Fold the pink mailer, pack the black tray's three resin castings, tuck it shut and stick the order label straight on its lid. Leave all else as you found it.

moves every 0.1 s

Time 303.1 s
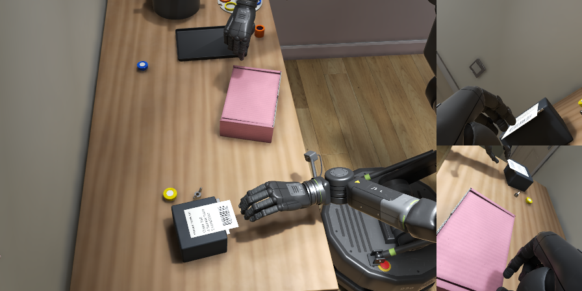C552 R521725518500600500465500406004t515532624i516561625m506543574r490540566l479539560e594686579 L521739392424562480560579516030t515476624i521430625m504431625r487430622l473428609e619692354

hold
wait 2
R502500500 L501498502
hold
hold
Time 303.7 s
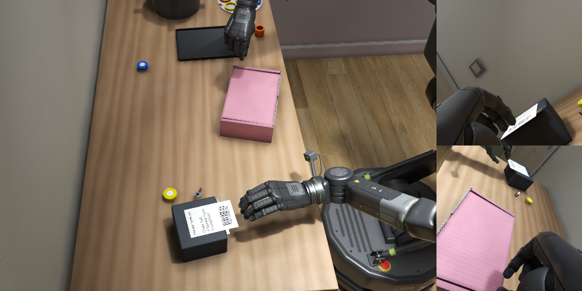C552 R521726518500600500465500406004t515532624i516561625m506543574r490540566l479539560e594686579 L520739393424562480560579516030t515476624i521430625m504431625r487430622l473428609e619693354

R501499501
hold
hold
L494501499
L487502497
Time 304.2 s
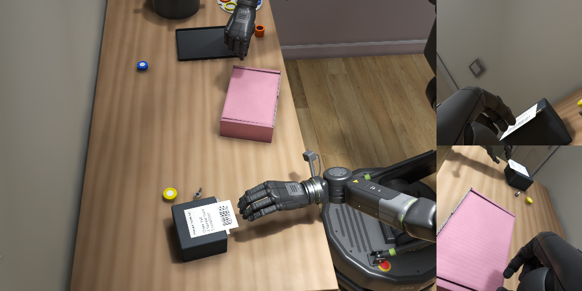C552 R521726518500600500465500406004t515532624i516561625m506543574r490540566l479539560e594686579 L519740393424562480560579516030t515476624i521430625m504431625r487430622l473428609e618693355

L479502495
L477501494e489500509
L481500495e490499508
L487498496e493499506
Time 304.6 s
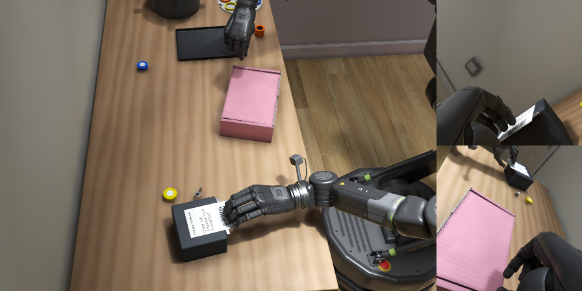C552 R521726518500600500465500406004t515532624i516561625m506543574r490540566l479539560e594686579 L511741391424562480560579516030t515476624i521430625m504431625r487430622l473428609e615693358

L494498498e496500504
hold
hold
hold
Lt500495500i500504500m500505500r500506500l500505500
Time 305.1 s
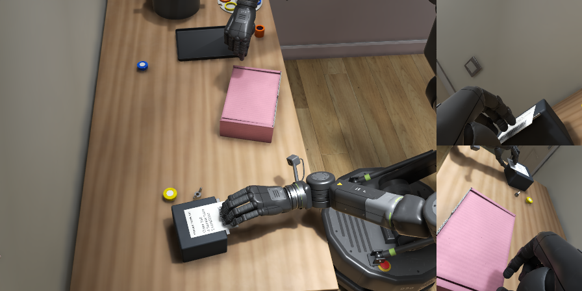C552 R521726518500600500465500406004t515532624i516561625m506543574r490540566l479539560e594686579 L510740390424562480560579516030t515476624i521430625m504431625r487430622l473428609e614693358

hold
Lt500495500m500505500r500506500l500505500
L501499500t500496500i500504500m500505500r500506499l500505500
Lt500496500m500505500r500506500l500505500
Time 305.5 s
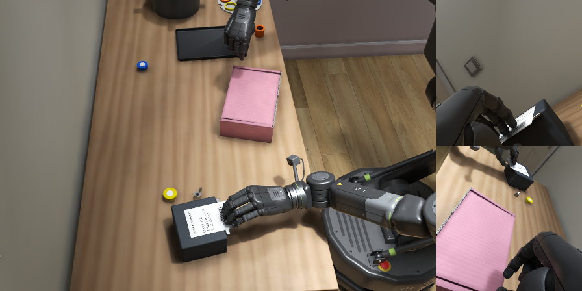C552 R521726518500600500465500406004t515532624i516561625m506543574r490540566l479539560e594686579 L510740390424562480560579516018t515470624i521436625m504437626r487438622l473435609e614693358

Lt500496500i500504500m500505500r500506500l500505500
Lt500496500i500504500m500500499r500505500l500505500
Lt500496500i500504500m500500499r500506500l500505500
Lt500496500i500504500r500501499l500505500
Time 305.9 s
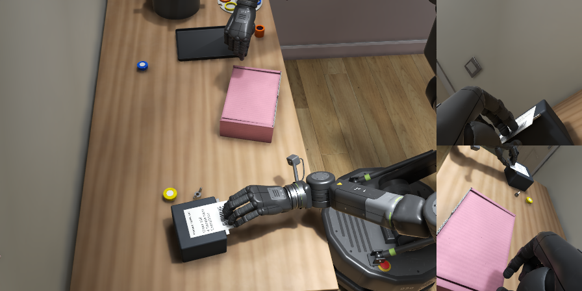C552 R521726518500600500465500406004t515532624i516561625m506543574r490540566l479539560e594686579 L509740390424562480560579516011t515465624i521440625m504438625r487442623l473441609e614693358

Lt500495500i500500501l500505500
Lt500495500i500499500r501501499l500505500
Lt500495500l500504500
Lt499495500
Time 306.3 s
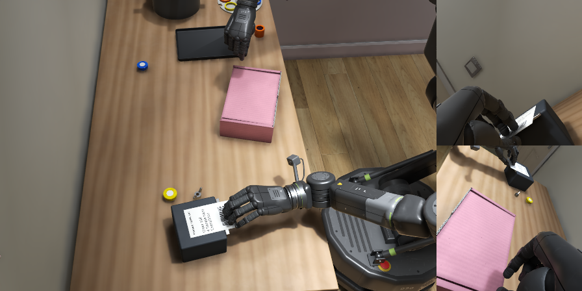C552 R521726518500600500465500406004t515532624i516561625m506543574r490540566l479539560e594686579 L510740390424562480560579516007t516460625i521439625m504438625r487442622l473446609e614693358

Lt500497499i500504500m500501500r500502499l500497500
Lt500494497i500506498m500502499r500503499
Li500506498
Lt500493497i500506498m500503499l499500500
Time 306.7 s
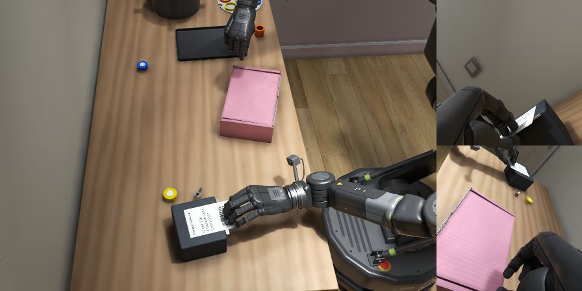C552 R521726518500600500465500406004t515532624i516561625m506543574r490540566l479539560e594686579 L510740390424562480559579516004t515459624i521440625m504439625r487442622l473443609e614693358

Lt500494498m500502500
hold
hold
L502494500t500494498i499506498m500502499
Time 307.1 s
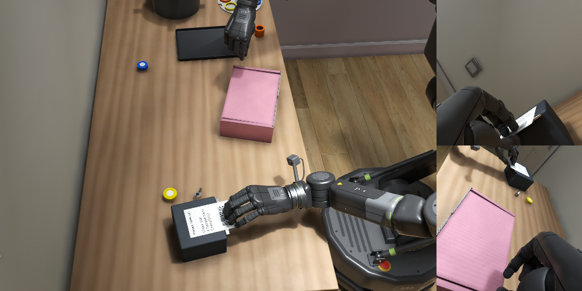C552 R521726518500600500465500406004t515532624i516561625m506543574r490540566l479539560e594686579 L510740390424561479559579516003t515458624i521441625m504439625r487442622l472444609e614693358

L503487501t501492497i499507498m500503499
L507474502i499508498r501503499
L511464503r501503499e508483489
L514456504e509479488
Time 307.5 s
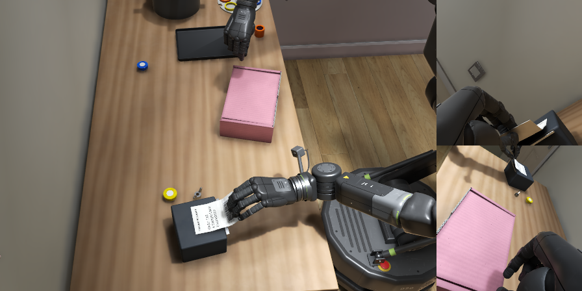C552 R521726518500600500465500406004t515532624i516561625m506543574r490540566l479539560e594686579 L512730391424562480560579516000t515455622i520444625m504441624r488445621l472444609e616689355

L514458503e510480489
L512461503e510483490
L511467503m500502500e509487492
L507479502m500502499e505491495
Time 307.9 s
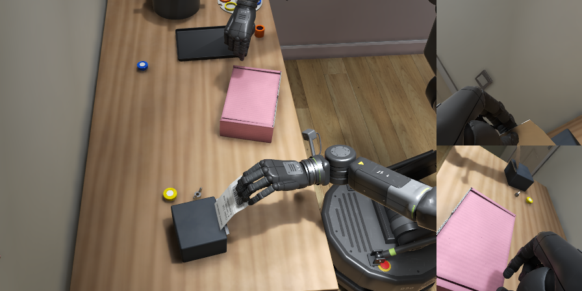C552 R521726518500600500465500406004t515532624i516561625m506543574r490540566l479539560e594686579 L517717392424562480560578516000t515455622i520444625m504441625r488446621l472444609e620682351

hold
L501497500
L501499500t500496499
hold
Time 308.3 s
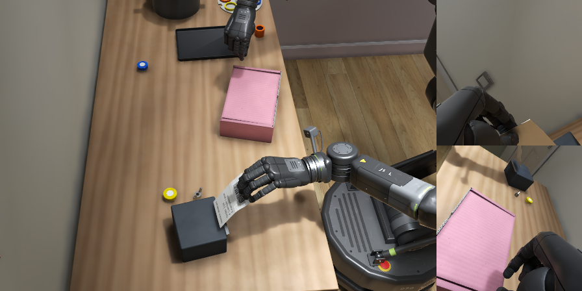C552 R521726518500600500465500406004t515532624i516561625m506543574r490540566l479539560e594686579 L517715392424562480560579516000t515455623i520444625m504442624r488446621l472444609e621681351

L502499506500501501500
L504499516501502502500
L506498530501504504500
L508498544501506505500e484507513
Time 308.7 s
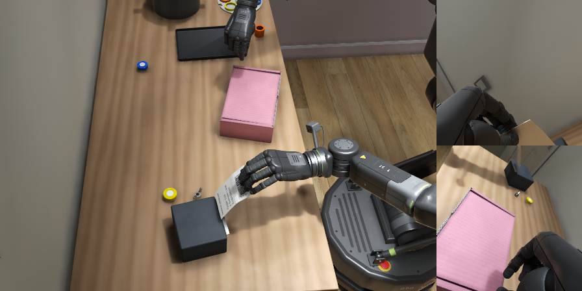C552 R521726518500600500465500406004t515532624i516561625m506543574r490540566l479539560e594686579 L518715400421559483558580515000t515455623i520444625m504442624r488446621l472444609e619683352

L509498553501507506500e480508517
L510498557501508506500e477509521
L510498557502508506500e477511522
L510498555502508506500e477511524
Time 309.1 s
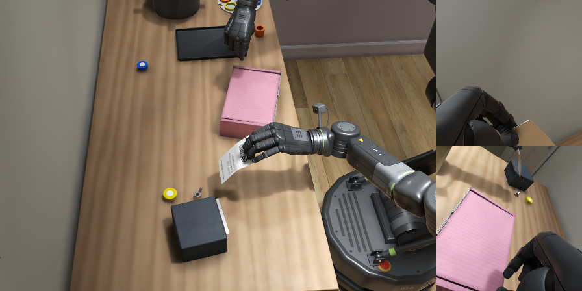C552 R521726518500600500465500406004t515532624i516561625m506543574r490540566l479539560e594686579 L521715422416553492553584510000t515455623i520444625m504442624r488446621l472444609e611686359

L510498555502507506500e478512525
L510498556501507506500e478513528
L510499556501508505500e478512531
L509501555501508503500e479510531
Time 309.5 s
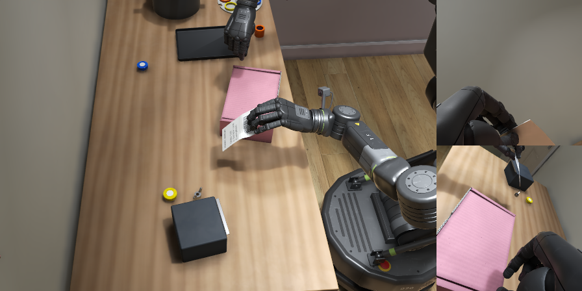C552 R521726518500600500465500406004t515532624i516561625m506543574r490540566l479539560e594686579 L524714443412547502547588507000t515455623i520444625m504442624r488446621l472444609e602691370

L509501555500508501500e480508533
L508501555500508500500e481507536
L508501555500508500500e483508536
L508502555500508500500e485508537
